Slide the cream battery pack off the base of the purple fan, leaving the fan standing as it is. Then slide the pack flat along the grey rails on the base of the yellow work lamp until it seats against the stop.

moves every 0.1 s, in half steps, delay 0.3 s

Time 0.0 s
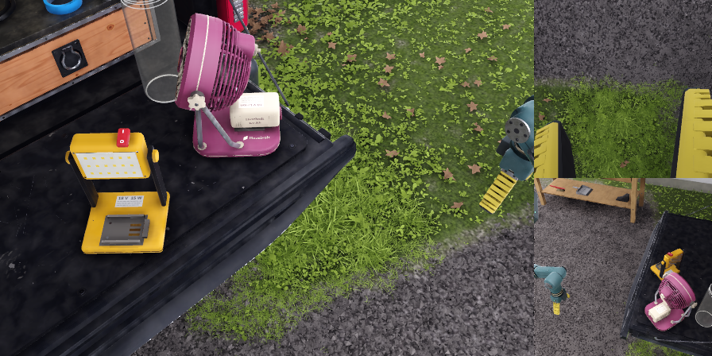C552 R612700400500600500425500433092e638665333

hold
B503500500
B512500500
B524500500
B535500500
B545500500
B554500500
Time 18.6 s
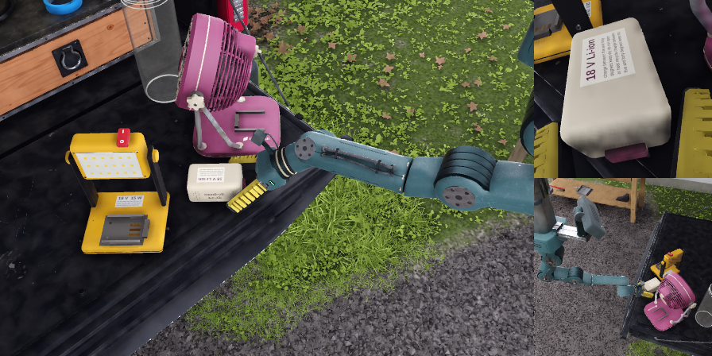C552 R473726425417556498498501600092e579668384

R497486502500500461500
R491492501501500462500
R488496500501500462500
R487500501500500461500
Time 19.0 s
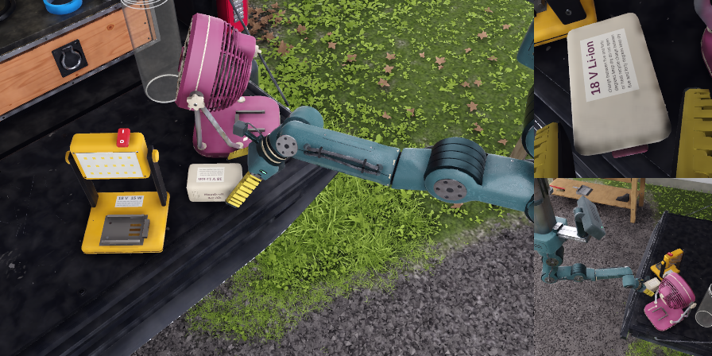C552 R473722425436577499498500600092e573663384

R486500499501500462500
R486500499500500463500
R484502500500500463500
R479500500501500462500
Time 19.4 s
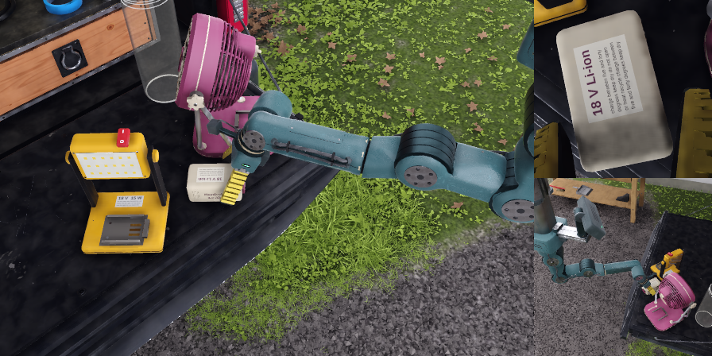C552 R471721425460592499499500600092e560658387

R478500499502500467500
R482502501500500472500
R487504501500500479500
R491502501501500486500
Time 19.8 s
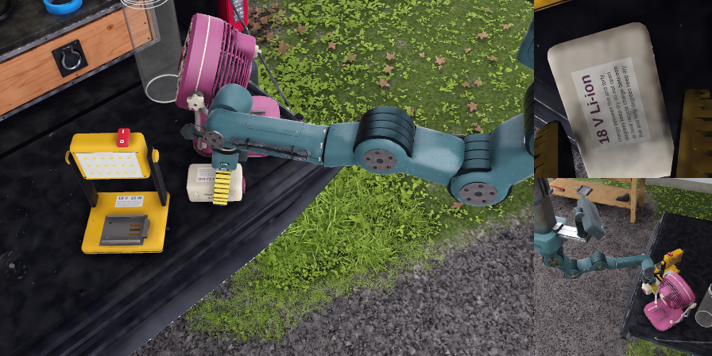C552 R467722425486599500499500600092e543651390

R497502499
hold
hold
R500500500500500500460
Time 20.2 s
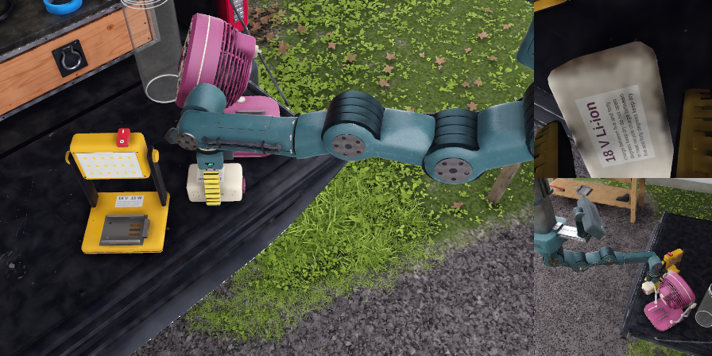C552 R465722425500600500499500600092e529645392

R500500500500500500460
R500500500500500500460
R500500500500500500460
R498498501500500500490
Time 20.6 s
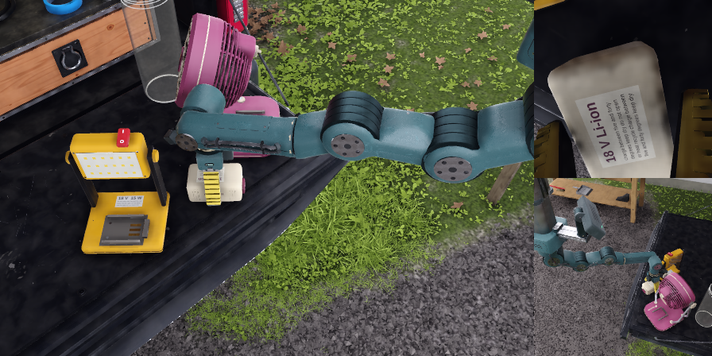C552 R465723425500600500499500600087e529644392

R498498501500500500490
R498498501500500500490e511528498
R500498500500500500490
hold
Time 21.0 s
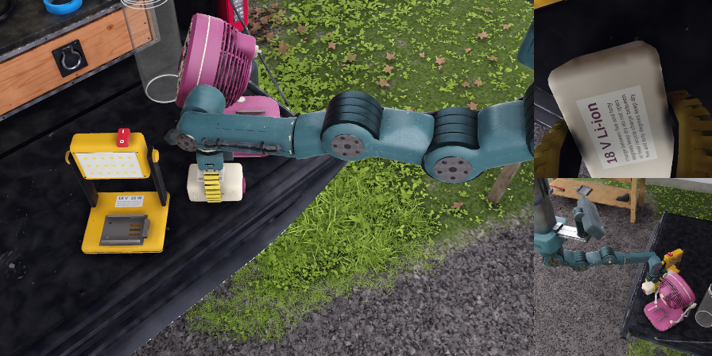C552 R465723425500600500499500600072e529645392

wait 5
R498496501
Re506514499
hold
hold
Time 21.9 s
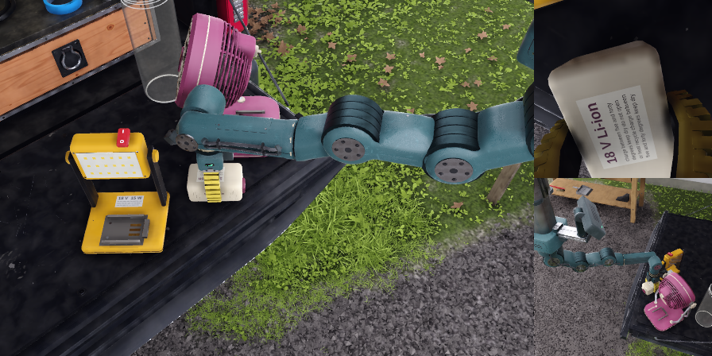C552 R465723425500600500499500600072e529646392

hold
R512492481500484500500e530542485
R528490465500464500500e548568475
R529496470500434500500e536546482
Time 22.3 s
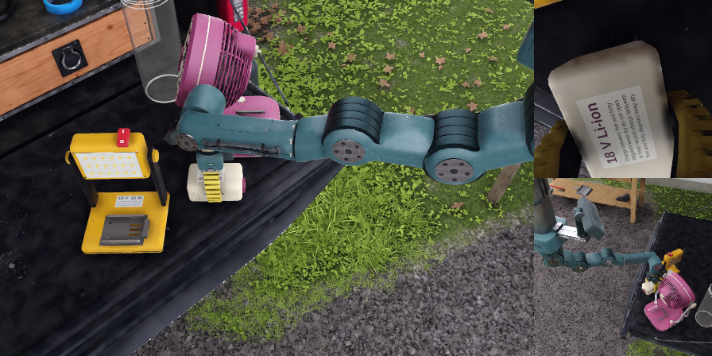C552 R465723425500600500499500600072e529647392

R509494492500406500500e511512496
R496492505500392500500e497498502
R498498501500390500500e497498502
R502500499500392500500
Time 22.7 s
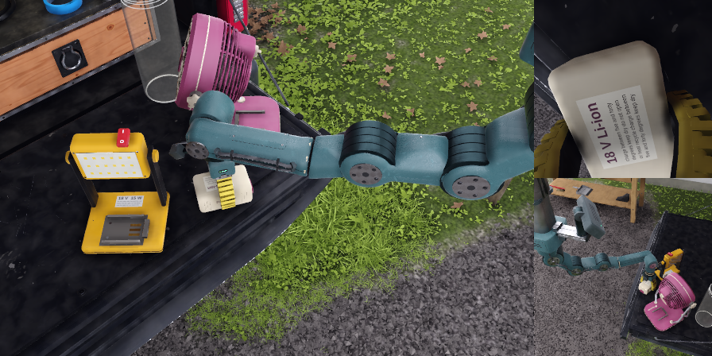C552 R469722420500600500463500593072e536657388

R500498500500392500500
R498498501500390500500
R498498501500390500500
R500496500500390500500
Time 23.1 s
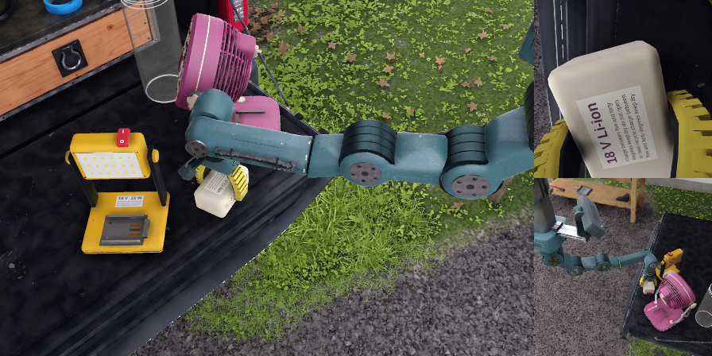C552 R469721420500600500407500537072e536657388

R500496500500390500500
R500498500500390500500
R498498501500392500500
R498498501500390500500
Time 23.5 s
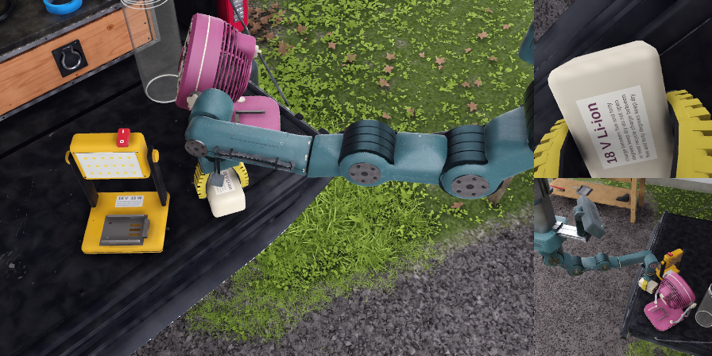C552 R469721420500600500409500458072e536657389

R495498503500394500500
R483502519500420500500
R471506533500450500515
R476500526501474502500
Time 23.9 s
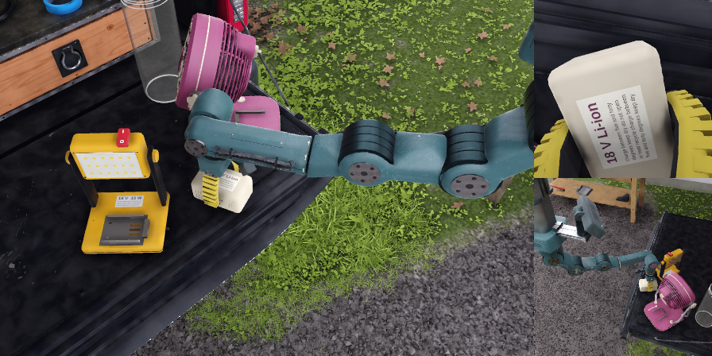C552 R469721420500600500469500405072e536657389

R491498508
hold
hold
hold
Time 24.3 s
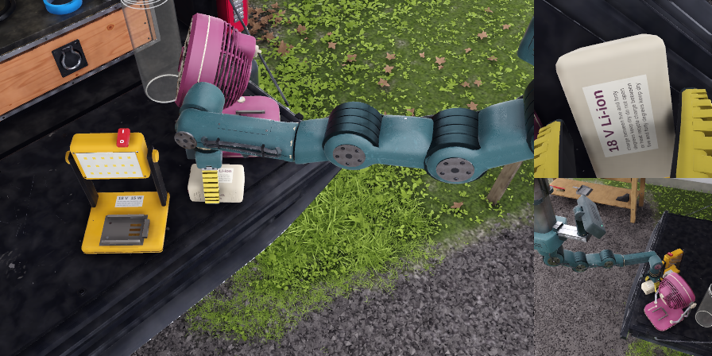C552 R464722425500600500502500400092e530650392

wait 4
R502502499
hold
hold
hold
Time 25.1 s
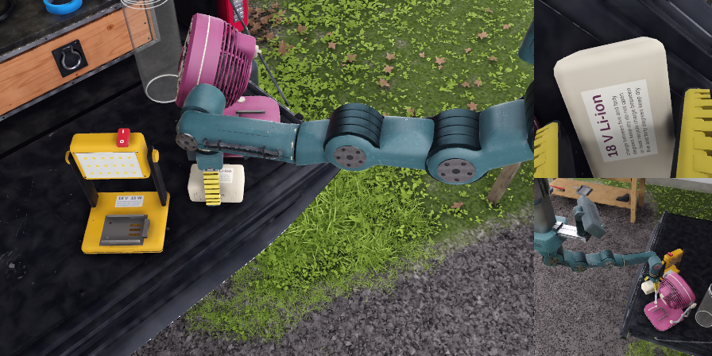C552 R464722425500600500502500400092e530651392

R500486500
R500472500
R498456501
R503452498500502500500
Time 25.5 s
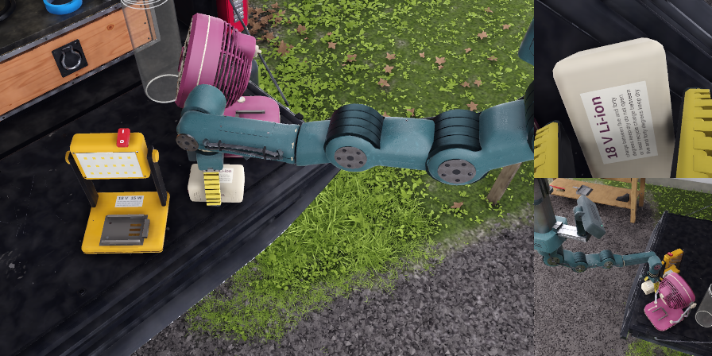C552 R465722425500600500501500400092e531651392

R515462482500516500500
R529482467499536498500
R523496473499566498500
R508498491499594498500
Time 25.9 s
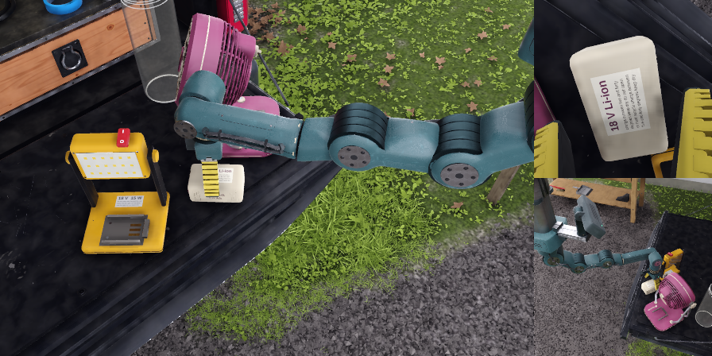C552 R465713424499600500500500400092e532650391

R500498500499608498500
R500500500500610500500
R500502500500610500500
R500500500500610500500
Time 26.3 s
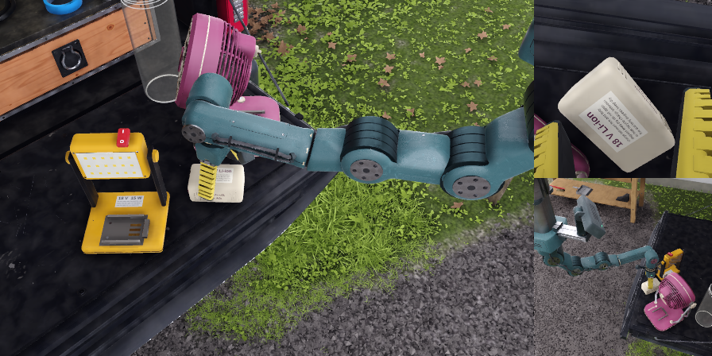C552 R469712420500600500448500415092e537655388

R498500501500610500500
R500500500500610500500
R500500500500610500500
R500500500500610500500
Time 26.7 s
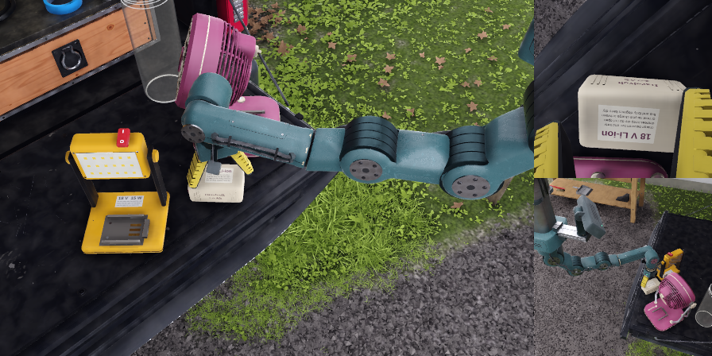C552 R469712420500600500402500480092e537655388

R500500500500610500500
R500500500500610500500
R500500500500610500500
R498500504500606500500
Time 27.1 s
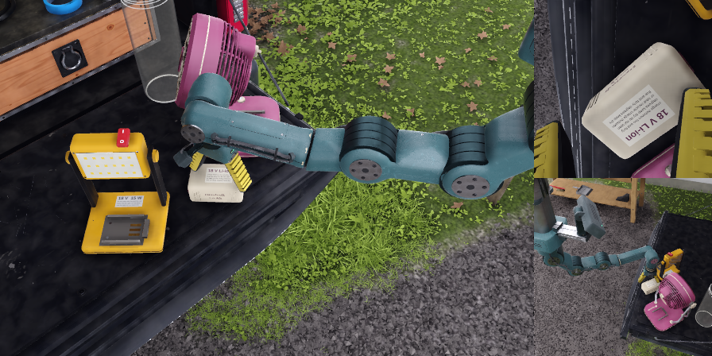C552 R469712420500600500418500558092e536655388

R485500518500582500500
R472500532501552502500
R478498526501524506500
R496500509500506512500
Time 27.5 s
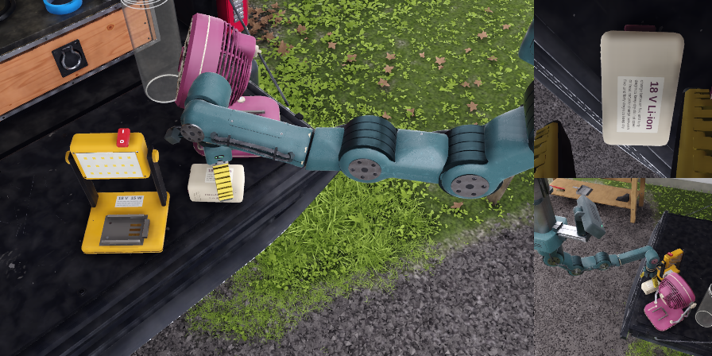C552 R468712421500600500483500598092e536655389

R511504498498500517500
R512500500501500525500
R513498502500500532500
R516500500499498535500
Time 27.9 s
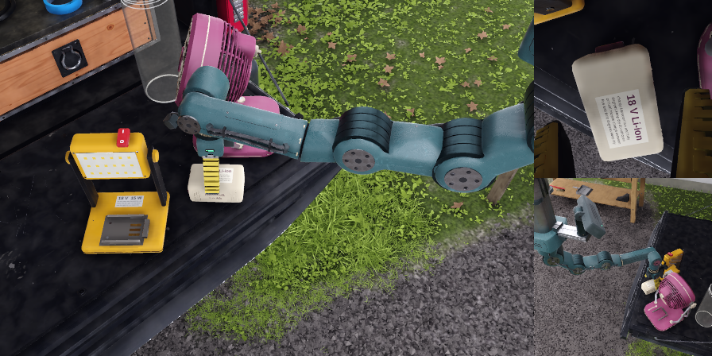C552 R465712425495600500499500600092e534652391

R516500500499498535500
R516498500500500537500
R516498500499500538500
R518500499499500538500
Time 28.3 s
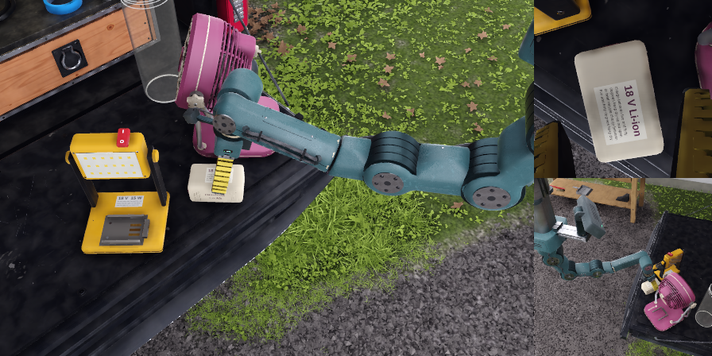C552 R468712425471596500499500600092e548665389

R516500500499500538500
R516500500500500537500
R517500502500500537500
R516502500499500538500
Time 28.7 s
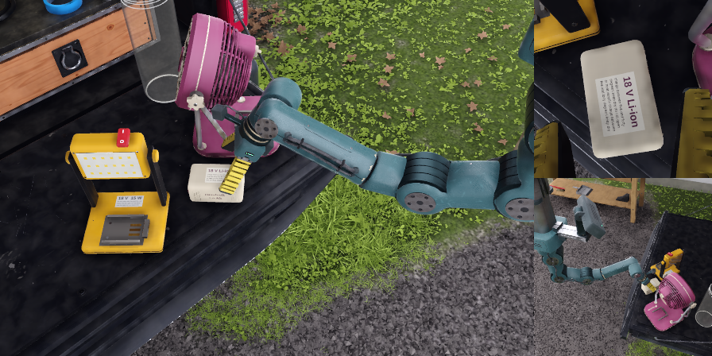C552 R472711425446584499499500600092e564675386

R516506500499500538500
R513510499499500538500
R514510501499500538500
R516510500500500537500
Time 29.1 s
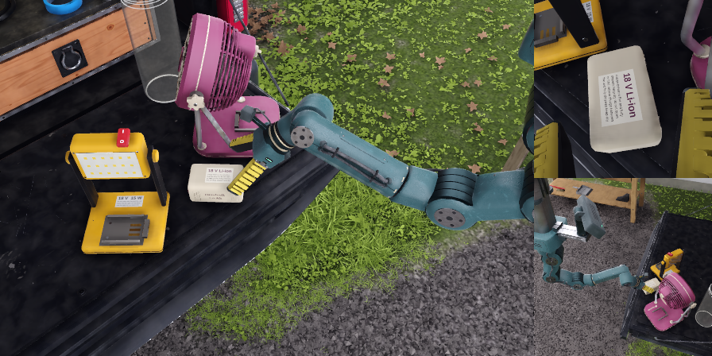C552 R475711425425566499499500600092e578682383

R516508500500500537500
R516508500500500537500
R514508501498500533500
R513506499498500529500
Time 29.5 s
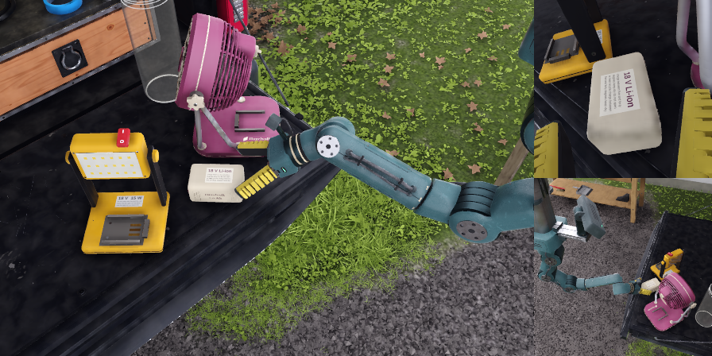C552 R479713425410544499499500600092e589687379

R509504499499498522500
R507502500502498515500
R503500501501500509500
R500502500
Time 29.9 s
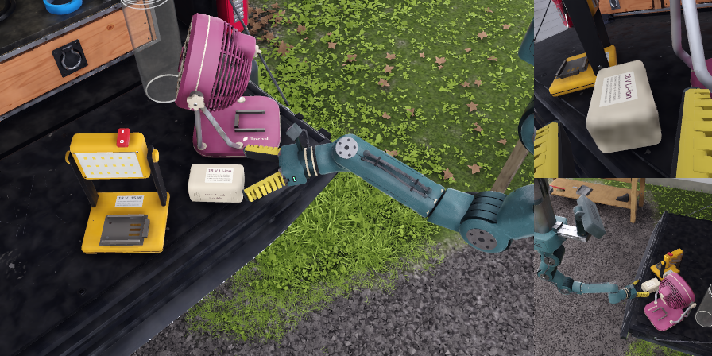C552 R482715425403522499499500600092e595690376

hold
hold
R506504494499504498500
R507506492500508500500
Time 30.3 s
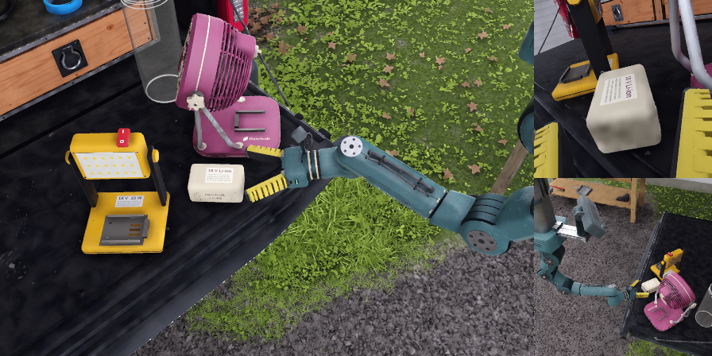C552 R482715425401517499499500600092e596692376

R492516491501508502500
R470522496500504504500
R461522500500502504500
R466516501
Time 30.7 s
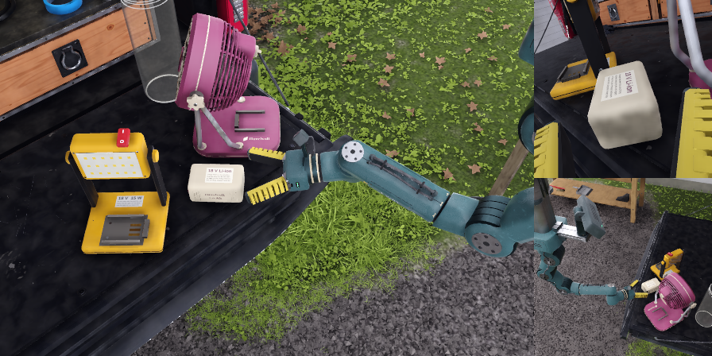C552 R483716424401517502503500600092e597692374

R472512500501500502500
R477510500
R487506501
R496502500
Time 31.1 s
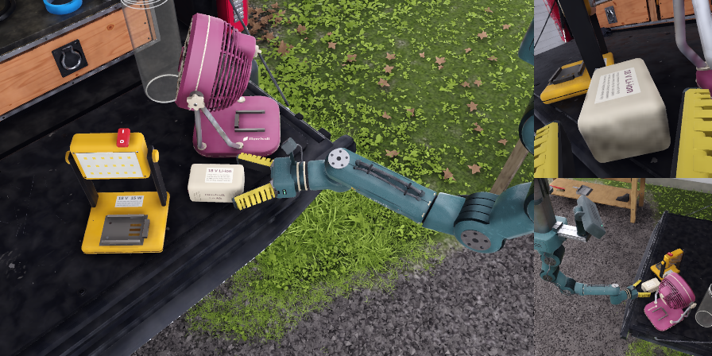C552 R475720424401515504504500600092e593693377

hold
R500500500500500500460
R500500500500500500460
R500500500500500500460
